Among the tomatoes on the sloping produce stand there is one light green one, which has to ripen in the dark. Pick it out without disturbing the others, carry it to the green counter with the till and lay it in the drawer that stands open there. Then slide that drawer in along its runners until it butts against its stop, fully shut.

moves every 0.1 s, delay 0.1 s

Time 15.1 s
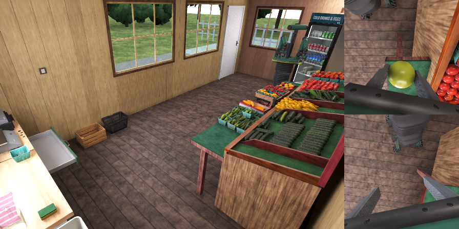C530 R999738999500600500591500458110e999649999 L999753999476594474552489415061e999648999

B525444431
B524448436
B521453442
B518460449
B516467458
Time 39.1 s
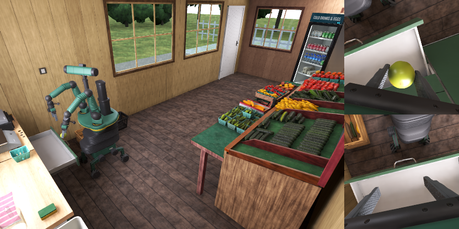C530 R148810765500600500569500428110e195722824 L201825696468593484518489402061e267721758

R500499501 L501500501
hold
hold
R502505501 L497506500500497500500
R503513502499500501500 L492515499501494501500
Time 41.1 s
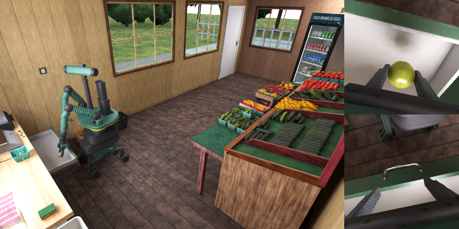C530 R160870768483597483571500429110e189729804 L178892692477594474571497430061e216755734

R504540502 L500529500
R502537501 L501521500
R501533501 L501515500
R501524501 L501510501
R501515501 L500508501
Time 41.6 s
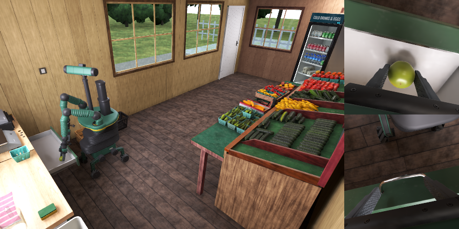C530 R161891769483597483571500429110e183746783 L178906691477594473571497429061e209768732

R501507500 L500504500
hold
R500499500
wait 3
R500498500
hold
hold
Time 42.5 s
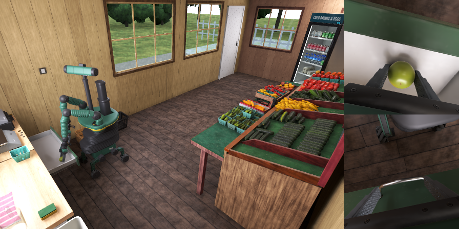C530 R161894769483597483571500429110e182750780 L178907691476593473571497429061e208770732

R501498500
hold
hold
R500499501 L502501501500500499529
hold
hold
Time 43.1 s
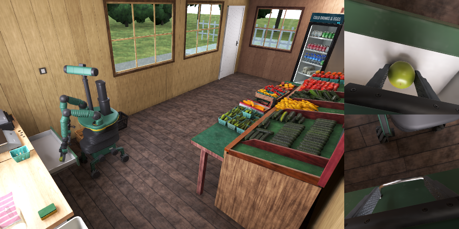C530 R161894769483597483571500429110e182750780 L178908691477593473571497429066e208770732

hold
hold
hold
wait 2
L500495501
L500488500
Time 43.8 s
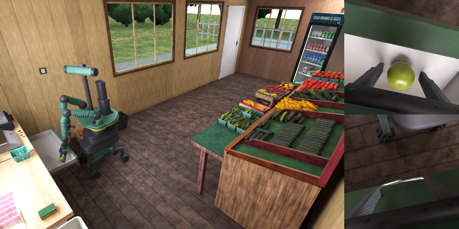C530 R161894769483597483571500429110e182750780 L178908691477594473571497429090e208770732

L500481500
L500475501
L502469503
L504462504
L508458507
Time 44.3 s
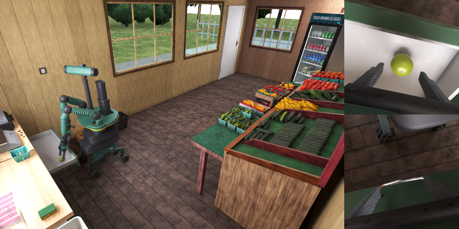C530 R161894769483597483571500429110e182750780 L179896692477593473571497429090e212761734

L511456511
L513457513
L515461515
L513468514
L510476510
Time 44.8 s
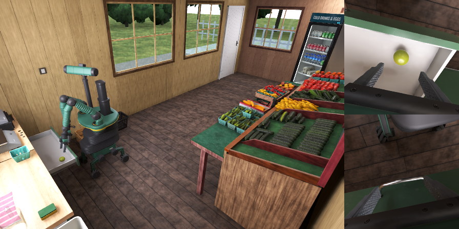C530 R161894769483597483571500429110e182750780 L185874698477593473571497429090e224742741

L506485505
hold
L501498501
hold
hold
hold
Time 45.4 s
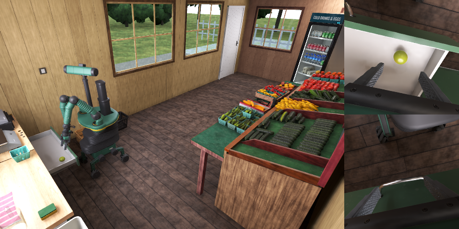C530 R161894769483597483571500429110e182750780 L187869700477594473571497429090e230736745

hold
L500499500
hold
L500498500
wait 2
R495499495499500502500
R490499490497500503500
R488499487496500503500
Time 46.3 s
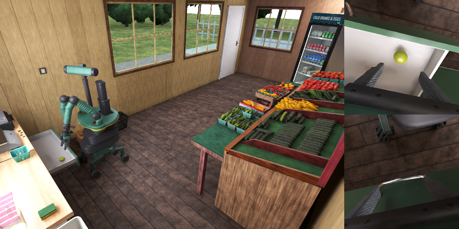C530 R159894767482597482571500429110e183750780 L187869700477594473571497429090e230736745

R487500487496500504500
R486500487497500504500
R487499486497500504500
R486499485496500504500
R484499484495500504500
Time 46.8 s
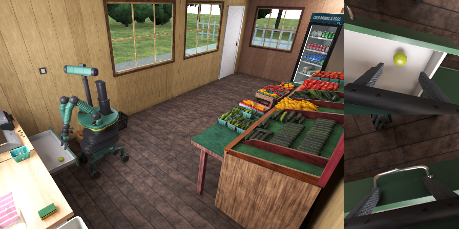C530 R153894761476594476571500429110e183753777 L187869700477594473571497429090e230736745

R482499482495500505500
R479499479494500505500
R476499475494500506500
R474499473493500507500e495513494
R473500473493500507500
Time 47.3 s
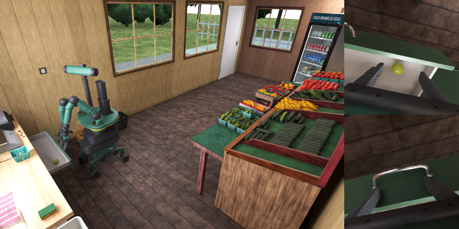C530 R141895749467588467571500429110e182757775 L187869700477594473571497429090e230736745

R473500474493500507500
R473499474493500507500
R474499473493500507500
R473499473493500507500
R473499473493500507500
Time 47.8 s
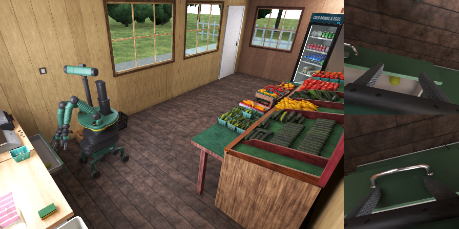C530 R127895735456578456571500429110e179766771 L187869700477594473571497429090e230737745

R473498474493500507500
R474498474493500507500
R474498474492500508500
R474499474492500507500
R474499474493500507500
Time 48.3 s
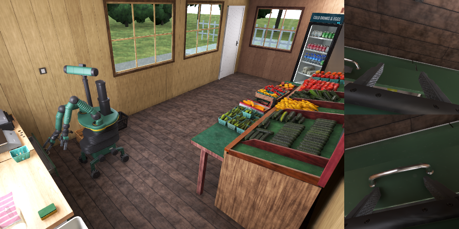C530 R112895720446565446571500429110e177777767 L187869700477594473571497429090e230736745

R474498474493500507500
R475498474493500507500
R474498474493500507500
R474498475493500507500
R476498476494500507500
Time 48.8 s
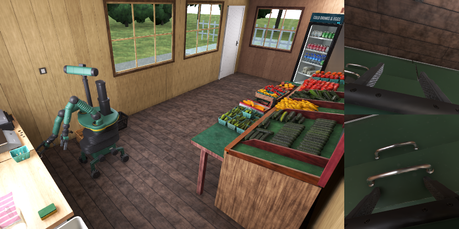C530 R098895706439550439571500429110e174791766 L187869700477594473571497429090e230736745

R481498480495500505500
R485498485495500504500
R489499490496500503500
R493499493498500502500
R494498495499500502500
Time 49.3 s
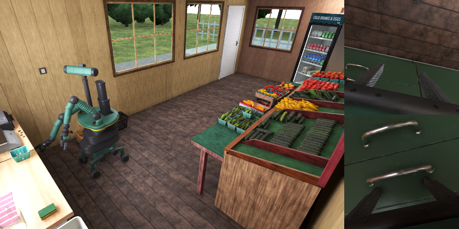C530 R089896697435540435571500429110e171804767 L187869700477594473571497429090e230736745

R495498495498500502500
R495498496
hold
hold
hold
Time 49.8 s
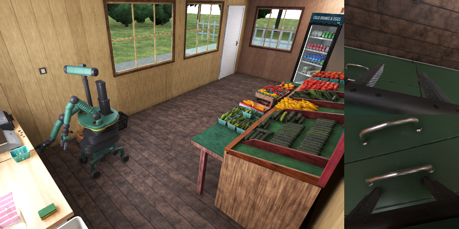C530 R088895696434537435571500429110e171807767 L187869700477594473571497429090e230736745

R501496501501500499500
R507493507502500498500
R518490518504500496500
R526486527505500495500
R531485532506500494500
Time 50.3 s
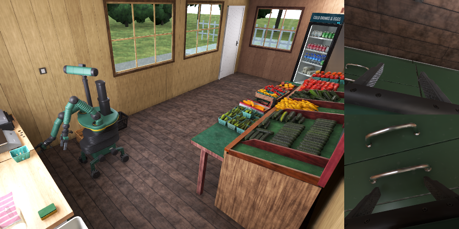C530 R093893701436543436571500429110e172800766 L187869700477594473571497429090e230737745

R533485533507500493500
R533486532507500493500
R530486530506500494500e505461508
R524489524505500495500
R516492517503500496500
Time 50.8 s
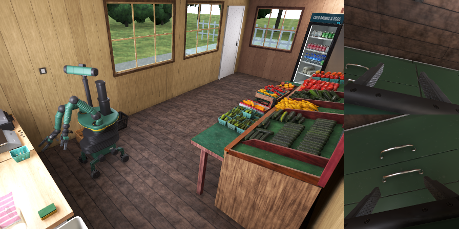C530 R109886717441556442571500429110e177776768 L187869700477594473571497429090e230736745

R509496509502500498500
hold
hold
hold
hold
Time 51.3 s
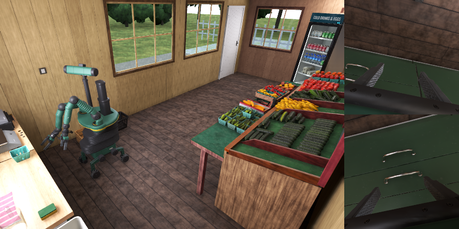C530 R112885720443559443571500429110e178771769 L187869700477594473571497429090e230736745

hold
hold
hold
hold
hold
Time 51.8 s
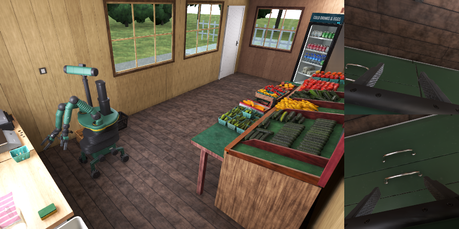C530 R112885720443559443571500429110e178771769 L187869700477594473571497429090e230736745

done
